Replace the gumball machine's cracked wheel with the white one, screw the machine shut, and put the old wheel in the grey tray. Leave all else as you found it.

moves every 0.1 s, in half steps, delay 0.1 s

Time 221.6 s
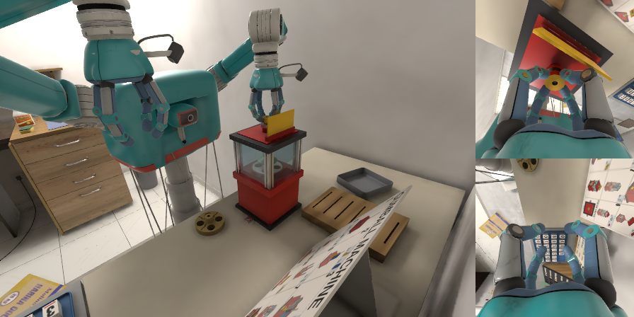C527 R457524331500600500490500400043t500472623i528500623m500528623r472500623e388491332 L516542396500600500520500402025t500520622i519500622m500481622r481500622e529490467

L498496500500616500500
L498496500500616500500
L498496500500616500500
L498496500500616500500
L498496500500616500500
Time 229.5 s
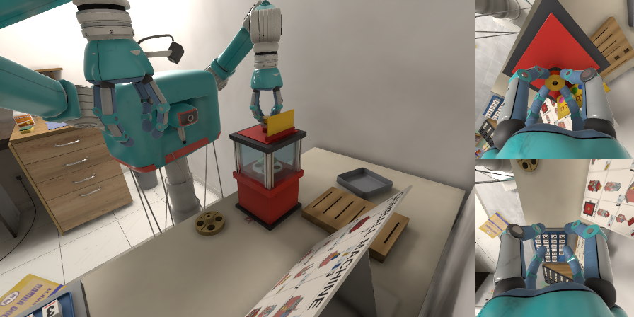C527 R457524331500600500490500400043t500472623i528500623m500528623r472500623e388491332 L516542396500600500592500539026t500520622i519500622m500480622r480500622e521480468

L498498500500608500500
L498498502500608500500i484500492m500516492r516500492
L498498500500608500500
L498498500500608500500
L498498502500608500500i483500492m500518492r517500492e512516499
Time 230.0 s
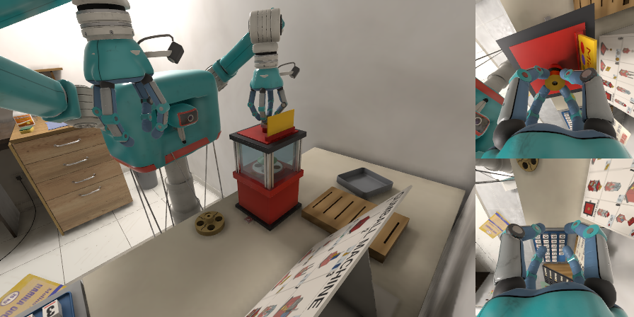C527 R457524331500600500490500400043t500472623i528500623m500528623r472500623e388491332 L516542396500600500582500443026t500520622i519500622m500480622r480500622e526486468

L498498502500606500500t500488494i481500490m500520490r519500490
L498498502500606500500t500490495i484500492m500516492r516500492
L498498502500608500500r516500493
L498498502500608500500t500489495i483500492m500517491r517500492
L498498502500608500500t500490495i484500492m500516492r516500492
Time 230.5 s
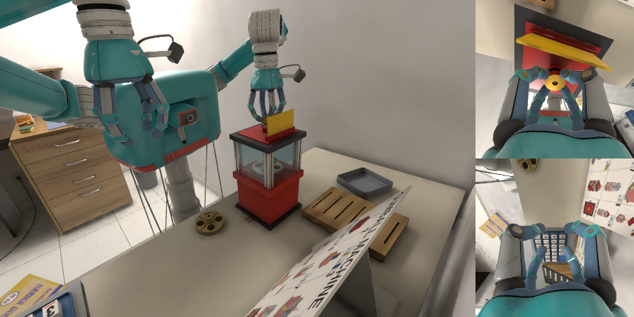C527 R457524331500600500490500400043t500472623i528500623m500528623r472500623e388491332 L516542396500600500498500400026t500520622i519500622m500480622r480500622e529491467

L498498502500608500500t500489495i483500492m500517492r517500492
L498498502500608500500t500490495i484500492m500516492r516500492
L498498502500608500500
L498498502500608500500t500489495i483500492m500517492r517500492e504512496
L498498502502608498500t500487494i481500490m500520490r519500490
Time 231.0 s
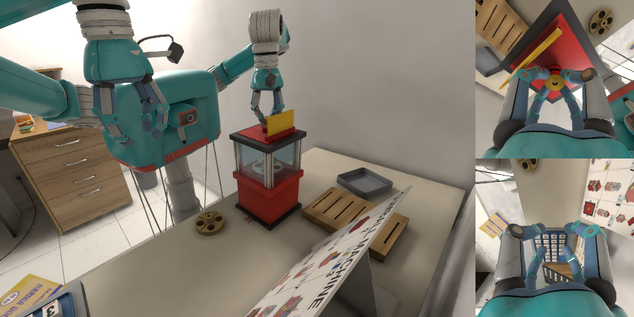C527 R457524331500600500490500400043t500472623i528500623m500528623r472500623e388491332 L516542396499600500420499439026t500520622i519500622m500480622r480500622e532495467

L498498502500608498500t500486493i478500488m500522488r522500489
L498498502500602500500t500485492i477500487m500523487r523500488
L498498502500576500500
L498496502500462500500r522500488
hold
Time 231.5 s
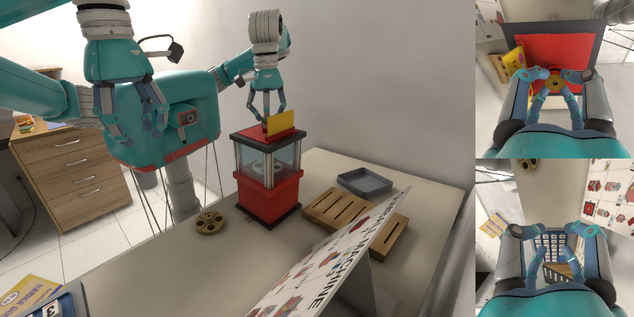C527 R457524331500600500490500400043t500472623i528500623m500528623r472500623e388491332 L516542396500600500400500498026t500520622i520500622m500481622r480500622e532498466

hold
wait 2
Lt500492497i488500495m500512495r512500495
Lt500499500i499500500m500501500r501500500
L498484502t500502500i501500500m500499500r499500500
L498460502i501500500m500499500r499500500
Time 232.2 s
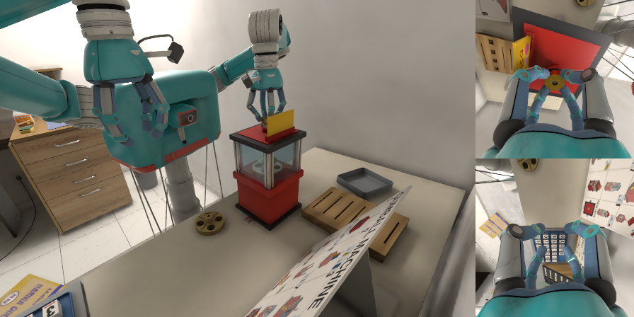C527 R457524331500600500490500400043t500472623i528500623m500528623r472500623e388491332 L516542396500600500401500486028t500521622i521500623m500479623r479500623e532497466

L494436498500502498500
L484424497500508498500i502500500m500498500r498500500
L459438491504522496500t500501500m500497500r497500500
L431466480507544490500t500502501i503500500
L410490474509558485500e433474452
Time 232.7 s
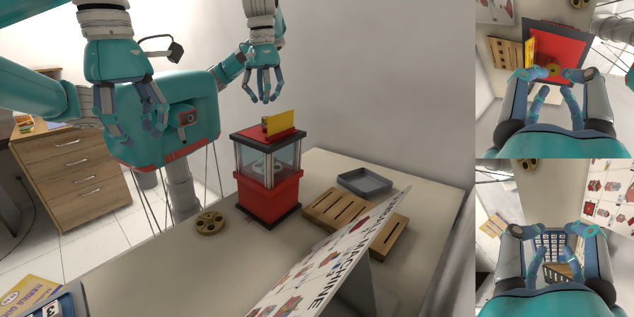C527 R457524331500600500490500400043t500472623i528500623m500528623r472500623e388491332 L510527394503600501400503498031t500522622i522500623m500478623r477500622e523490461

L406504472511562483500r499500501e427474457
L414516475509564483500e437488458
L422530479507564484500
L435544484503562484500
L445558485495564482500
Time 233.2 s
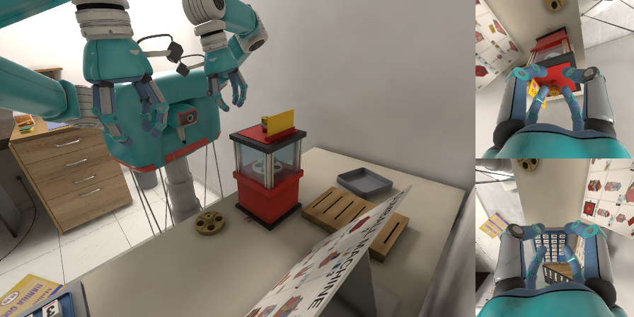C527 R457524331500600500490500400043t500472623i528500623m500528623r472500623e388491332 L488532387520598503417515554034t500524623i524500623m500476623r476500623e508488450

L455572491489564483500
L464584494489562483500
L472592496489562483500
L474596496489562485500
L476598496489562485500
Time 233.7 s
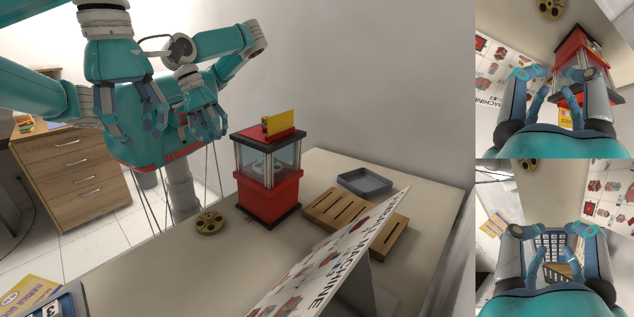C527 R457524331500600500490500400043t500472623i528500623m500528623r472500623e388491332 L479551384531593481460530586034t500524623i524500623m500476623r476500623e510493448

L476600496489564483500
L478598495487564483500
L478598495487562483500
L478598495489562483500
L478596495489562485500
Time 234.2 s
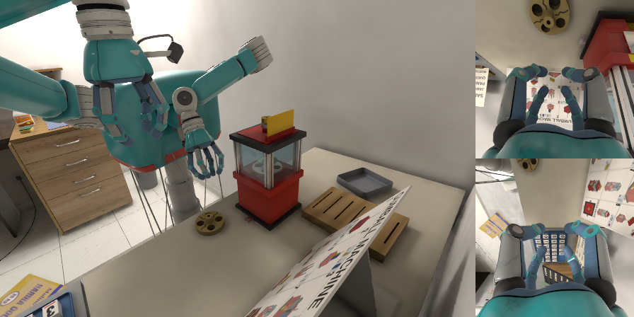C527 R457524331500600500490500400043t500472623i528500623m500528623r472500623e388491332 L472581382524584452525543587034t500524623i524500623m500476623r476500623e514508445

L478582497491554487500
L484562499493542488500
L490536499495526492500
L496514500
hold
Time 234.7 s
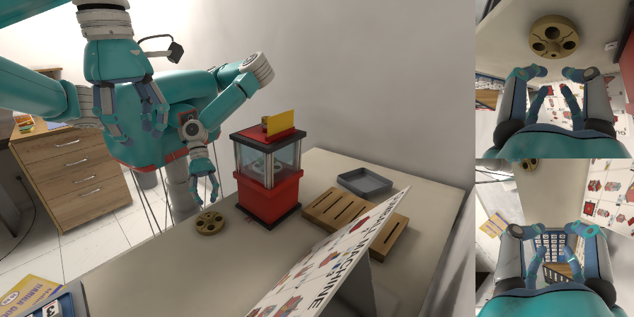C527 R457524331500600500490500400043t500472623i528500623m500528623r472500623e388491332 L468598381511579440559543568034t500524623i524500623m500476623r476500623e514516443

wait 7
L500498500
hold
L500498500
hold
hold
L498476498t500505501i505500501m500495501r495500500
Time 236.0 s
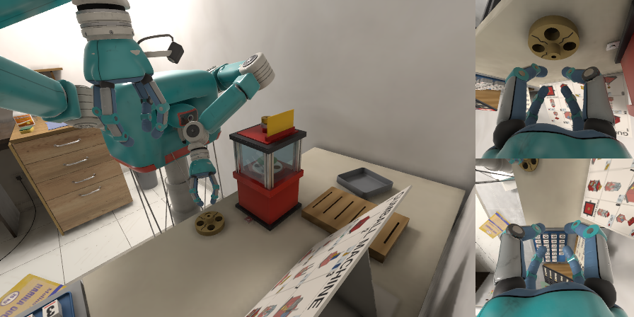C527 R457524331500600500490500400043t500472623i528500623m500528623r472500623e388491332 L468599381511579440559543568034t500524623i524500623m500476623r476500623e515516443

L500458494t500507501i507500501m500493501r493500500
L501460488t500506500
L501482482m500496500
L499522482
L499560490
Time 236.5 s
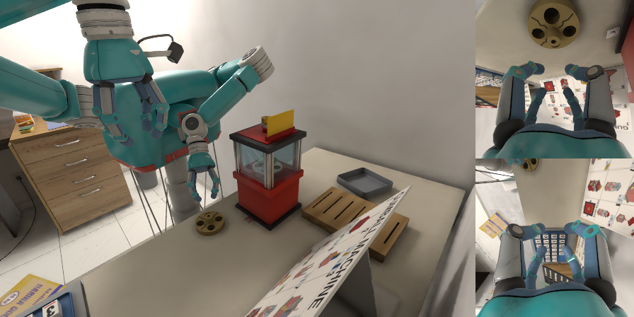C527 R457524331500600500490500400043t500472623i528500623m500528623r472500623e388491332 L468593377511579440560543568047t500530623i530500624m500470623r469500623e514513443

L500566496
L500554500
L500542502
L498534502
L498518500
